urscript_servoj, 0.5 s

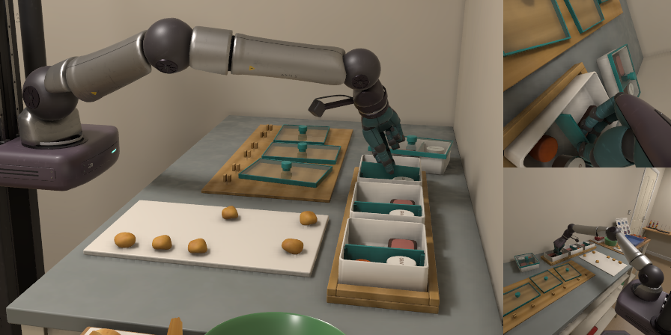R joints 19 69 51 41 -17 62 -103, 774 49 915, 42 -11 -90, -9 98 -16, 0, tips 14 40 124, 23 55 125, 6 52 125, -10 43 56, -22 42 51. Torso joints 631. Base. Camera 790 -1297 1322, -21 93 -30, 98 22 0
servoj([0.3370, 1.2121, 0.8941, 0.7123, -0.3041, 1.0846, -1.7952])
rq_move(255)
set_thumb([0.014, 0.040, 0.124])
set_index([0.023, 0.055, 0.125])
set_middle([0.006, 0.052, 0.125])
set_ring([-0.010, 0.043, 0.056])
set_little([-0.022, 0.042, 0.051])
set_torso([0.631])
set_base([0.000, 0.000, 0.0000])

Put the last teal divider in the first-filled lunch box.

servoj([0.3398, 1.2317, 0.8894, 0.7244, -0.3064, 1.0586, -1.8055])
set_thumb([0.014, 0.052, 0.120])
set_index([0.023, 0.049, 0.123])
set_middle([0.006, 0.046, 0.122])
set_little([-0.021, 0.041, 0.051])
set_base([0.000, 0.000, 0.0001])
